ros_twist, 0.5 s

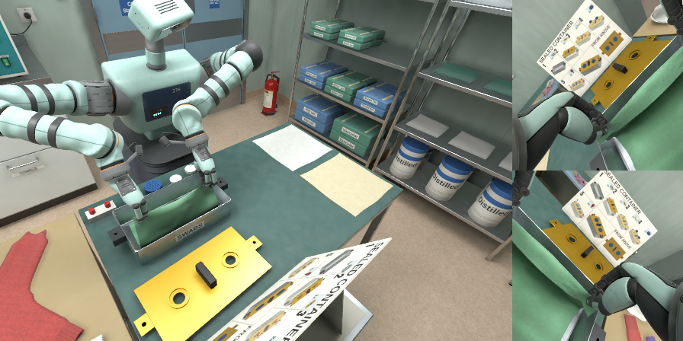R 526 -288 960, 1 0 -100, 100 0 1, 0, tips 13 32 104, 17 44 105, 4 44 105. L 525 -91 960, 1 0 -100, -100 -1 -1, 0, tips 12 -34 103, 18 -45 105, 4 -45 103. Base. Camera 1041 -382 1517, -55 52 -65, 65 76 6

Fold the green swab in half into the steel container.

right_twist: {linear: {x: -0.064, y: -0.001, z: -0.061}, angular: {x: 0.00, y: 0.00, z: 0.00}}
right_gripper: {position: 0.000}
right_thumb: {thumb_x: 0.000, thumb_y: 0.000, thumb_z: 0.000}
right_index: {index_x: 0.000, index_y: 0.000, index_z: 0.000}
right_middle: {middle_x: 0.000, middle_y: 0.000, middle_z: 0.000}
left_twist: {linear: {x: -0.064, y: -0.001, z: -0.061}, angular: {x: 0.00, y: 0.00, z: 0.00}}
left_gripper: {position: 0.000}
left_thumb: {thumb_x: 0.000, thumb_y: 0.000, thumb_z: 0.000}
left_index: {index_x: 0.000, index_y: 0.000, index_z: 0.000}
left_middle: {middle_x: 0.000, middle_y: 0.000, middle_z: 0.000}
cmd_vel: {linear: {x: 0.000, y: 0.000}, angular: {z: 0.000}}
